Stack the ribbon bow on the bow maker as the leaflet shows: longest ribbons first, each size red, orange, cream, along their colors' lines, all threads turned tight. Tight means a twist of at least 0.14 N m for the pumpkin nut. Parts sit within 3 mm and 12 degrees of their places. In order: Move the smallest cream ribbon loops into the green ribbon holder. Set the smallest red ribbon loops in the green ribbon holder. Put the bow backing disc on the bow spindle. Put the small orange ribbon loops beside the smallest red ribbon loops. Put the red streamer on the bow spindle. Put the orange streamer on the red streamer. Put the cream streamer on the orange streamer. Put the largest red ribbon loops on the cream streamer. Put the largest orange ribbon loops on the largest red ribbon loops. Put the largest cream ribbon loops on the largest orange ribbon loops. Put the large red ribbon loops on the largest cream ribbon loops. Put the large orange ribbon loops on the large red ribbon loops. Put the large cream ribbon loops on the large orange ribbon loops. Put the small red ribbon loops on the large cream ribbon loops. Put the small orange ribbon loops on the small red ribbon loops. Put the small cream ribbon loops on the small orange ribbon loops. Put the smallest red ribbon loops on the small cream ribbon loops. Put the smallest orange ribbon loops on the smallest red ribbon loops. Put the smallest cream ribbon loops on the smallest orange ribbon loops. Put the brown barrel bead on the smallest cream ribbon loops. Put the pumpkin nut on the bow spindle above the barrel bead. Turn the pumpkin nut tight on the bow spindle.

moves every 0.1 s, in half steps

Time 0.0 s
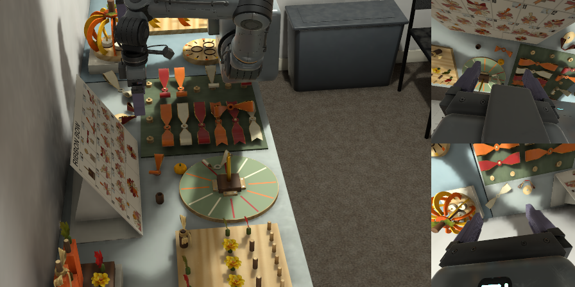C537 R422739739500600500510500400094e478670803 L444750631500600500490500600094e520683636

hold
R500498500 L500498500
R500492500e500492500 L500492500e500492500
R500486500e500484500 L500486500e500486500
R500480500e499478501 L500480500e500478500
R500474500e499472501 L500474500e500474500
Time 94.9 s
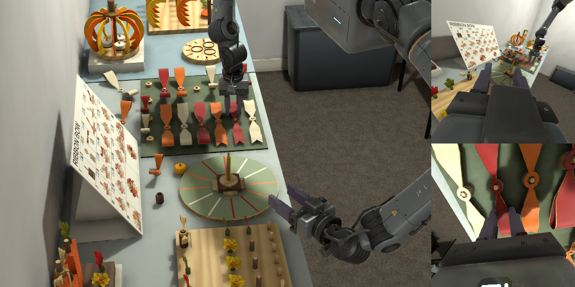C537 R509811708500600500400500490028e504681756 L533757545437501578578501563049e623685499

R500500500500500500493
hold
R500500500500500500493
hold
hold
hold
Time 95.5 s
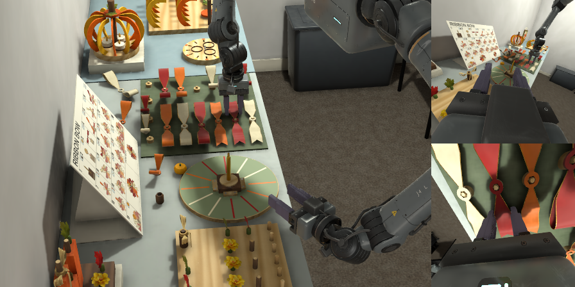C537 R509811708500600500400500490034e504681756 L533757545437501578578501563049e623685499

R500476500
R500446497
R498416489
R497396479
R493384471
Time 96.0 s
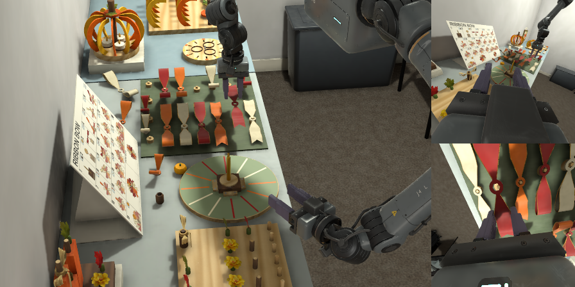C537 R508790705500600499400500490034e511672762 L533757545437501578578501563049e623685499

R483386470
R447414470
R413446466
R409474440e421504445
R429494415
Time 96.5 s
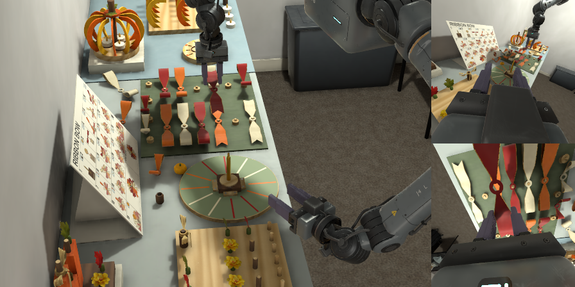C537 R493773695501600499400501490034e504668758 L533757545437501578578501563049e623685499

R473500394
R517502383
R538502380
R545500381e428524376
R547500383e440524368
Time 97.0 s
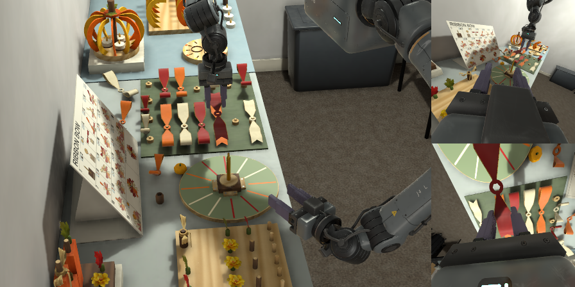C537 R497774660500600500400500490034e480675729 L533757545437501578578501563049e623685499

R542504381e451518354
R534516384e464510353
R521524390
R512524416
R503522445
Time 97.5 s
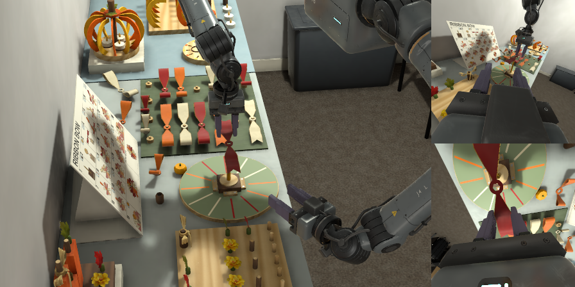C537 R503779632500600500400500490034e472681693 L533757545437501578578501563049e623686499

R497518473
R499514493
R500510500
R500508500
hold
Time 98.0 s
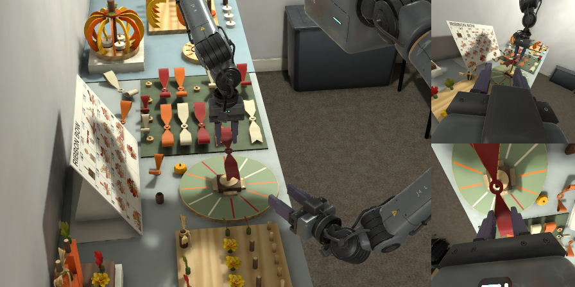C537 R503782630500600500400500490034e473683690 L533757545437501578578501563049e623685499

hold
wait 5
R500504500
R500510500
R500518500
R500526500
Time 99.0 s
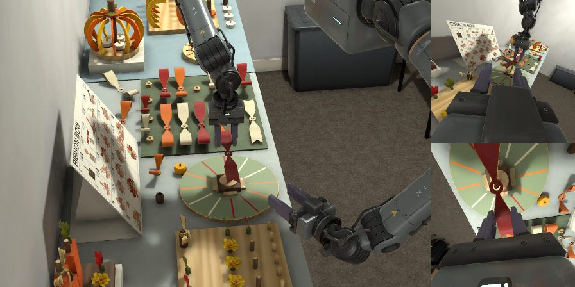C537 R503785630500600500400500490034e474685690 L533757545437501578578501563049e623685499

R500532500
R500536500
R500546500
R500556500
R501560501501500501500
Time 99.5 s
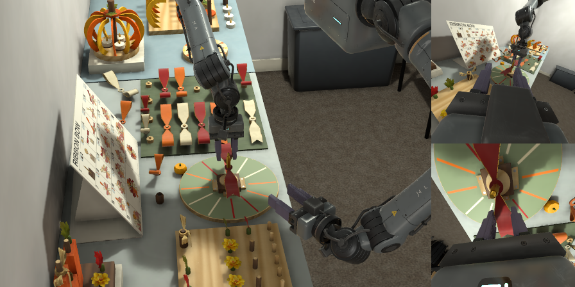C537 R503798630500600500400500490034e476691689 L533757545437501578578501563049e623685499

R500556500
R500544500
R499530501
R500516500
hold
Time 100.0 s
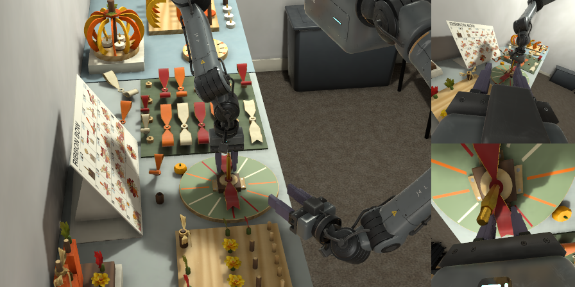C537 R503807630500600500400500490034e479697687 L533757545437501578578501563049e623685499

hold
hold
R500500500500500500512
hold
hold
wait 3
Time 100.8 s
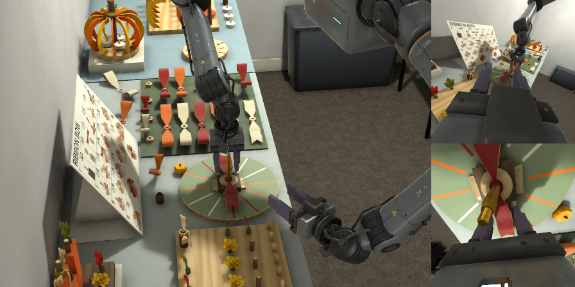C537 R503807630500600500400500490046e479697687 L533757545437501578578501563049e623685499

R499486501
R498462504
R498456518500512500500
R496466542500534500500
R495480551500552500500e499492558
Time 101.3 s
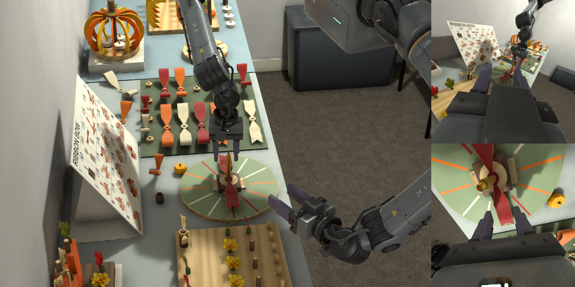C537 R502799634500600500400500503046e477693694 L533757545437501578578501563049e623685499

R494492544500562500500e504498551
R497498535500566500500e507504546
R499498534500566500500
R496498534500566500500
R496500534500566500500
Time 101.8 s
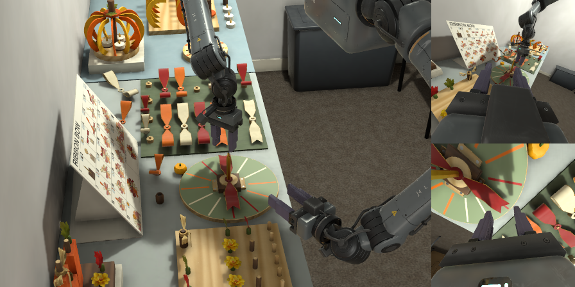C537 R501798644500600500417500556046e479694707 L533757545437501578578501563049e623685499

R496500534500566500500
R497502535500566500500
R496502534500566500500
R496500534500566500500
R496500534500566500500
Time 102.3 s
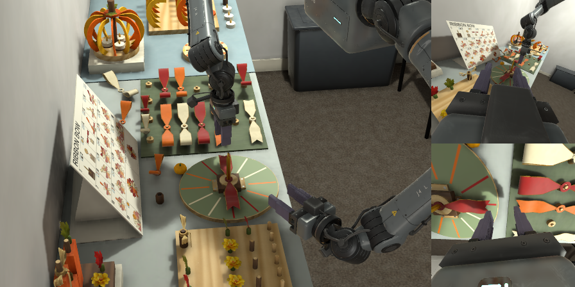C537 R500798655500600500473500596046e484696720 L533757545437501578578501563049e623685499

R497500535500566500500e514496536
R496500534500566500500
R497500532500566500500
R499502534500566500500
R496502534500568500500
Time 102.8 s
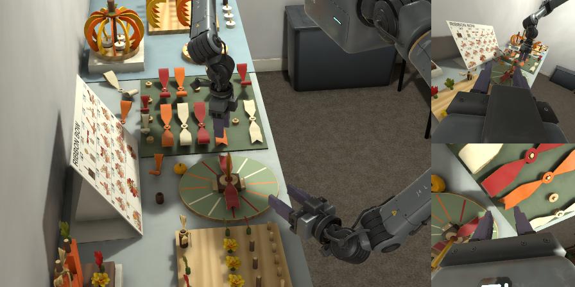C537 R500798663500600500531500595046e489695730 L533757545437501578578501563049e623685499

R494500535500568500500
R496500534500566500500
R497500532500566500500
R497502532500566500500e516488529
R496502534500564500500
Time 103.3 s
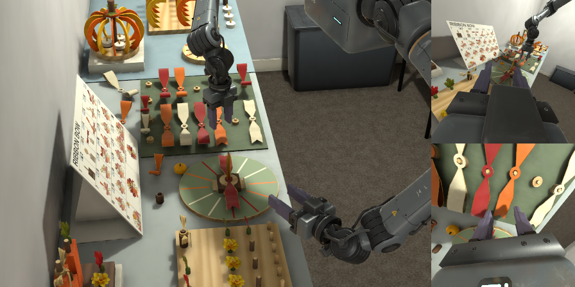C537 R498798674500600500586500551046e494693740 L533757545437501578578501563049e623685499

R496500537500564500500
R497500538499554499500
R496500537500538500500
R496500528500520500500
R498500513500508500500
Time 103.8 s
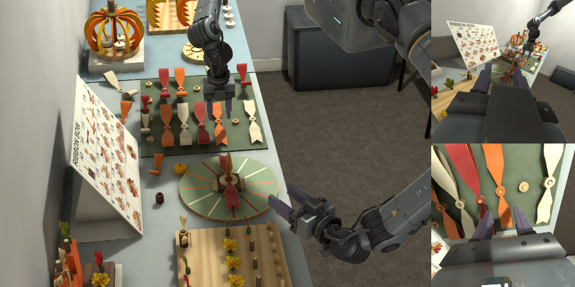C537 R497798683500600500599500511046e500690748 L533757545437501578578501563049e623685499

R500500503
hold
hold
hold
R502516487
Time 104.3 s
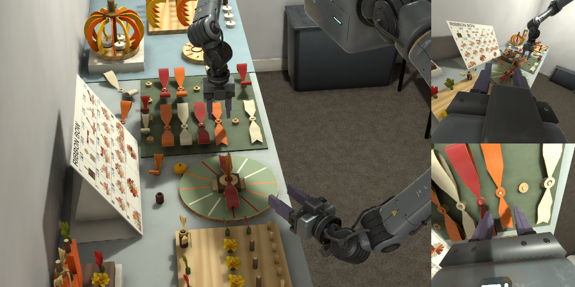C537 R497798684500600500600500509046e500689748 L533757545437501578578501563049e623685499

R504532475
R505542473
R504544480
R500540489
R500530497
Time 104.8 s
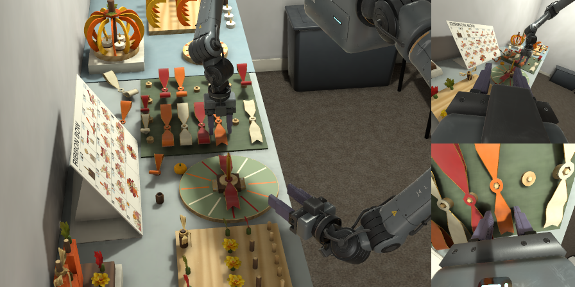C537 R498809678500600500600500510046e498697741 L533757545437501578578501563049e623685499

R500516500
hold
hold
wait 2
R500500500500498500493
hold
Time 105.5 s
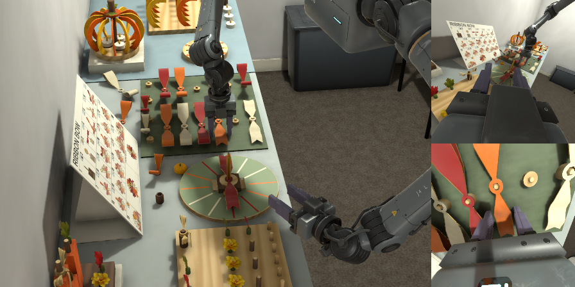C537 R498811678500600500599500510046e498698741 L533757545437501578578501563049e623685499

R500500500500500500500
hold
R500500500500500500493
hold
R500500500500500500493
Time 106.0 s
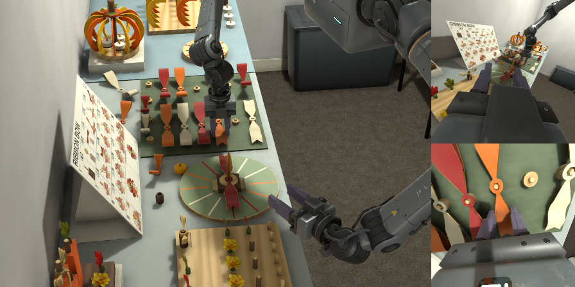C537 R498811678500600500599500510033e498698741 L533757545437501578578501563049e623685499

hold
R500500500500500500493
hold
R500500500500500500493
hold
